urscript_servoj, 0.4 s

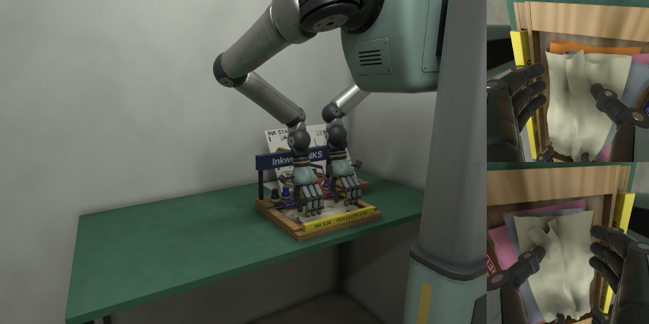R joints 74 19 -122 95 -57 -5 -15, 351 -99 58, -23 0 -97, -97 -1 23, 56, tips 0 -38 145, 23 36 147, 0 36 147, -23 35 147. L joints 72 16 -120 95 -59 -7 -12, 340 71 60, -22 1 -97, 97 0 -22, 56, tips 0 38 145, 23 -36 146, 0 -36 147, -23 -36 147. Torso joints 921. Base. Camera -445 653 490, 88 -40 -26, -42 -91 -3
servoj([1.2875, 0.3309, -2.1340, 1.6560, -0.9988, -0.0932, -0.2681]) # right
rq_move(141) # right
set_thumb([0.000, -0.038, 0.145]) # right
set_index([0.023, 0.036, 0.147]) # right
set_middle([0.000, 0.036, 0.147]) # right
set_ring([-0.023, 0.035, 0.147]) # right
servoj([1.2606, 0.2735, -2.0973, 1.6570, -1.0376, -0.1308, -0.2038]) # left
rq_move(142) # left
set_thumb([0.000, 0.038, 0.145]) # left
set_index([0.023, -0.036, 0.146]) # left
set_middle([0.000, -0.036, 0.147]) # left
set_ring([-0.023, -0.036, 0.147]) # left
set_torso([0.921])
set_base([0.000, 0.000, 0.0000])

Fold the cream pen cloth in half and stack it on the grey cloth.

servoj([1.2761, 0.3506, -2.1398, 1.7430, -0.9991, -0.1517, -0.2142]) # right
rq_move(142) # right
set_index([0.023, 0.036, 0.146]) # right
set_middle([0.000, 0.036, 0.146]) # right
set_ring([-0.023, 0.036, 0.146]) # right
servoj([1.2485, 0.2881, -2.1028, 1.7337, -1.0393, -0.1815, -0.1520]) # left
rq_move(141) # left
set_index([0.023, -0.036, 0.147]) # left
set_base([0.000, 0.000, -0.0002])
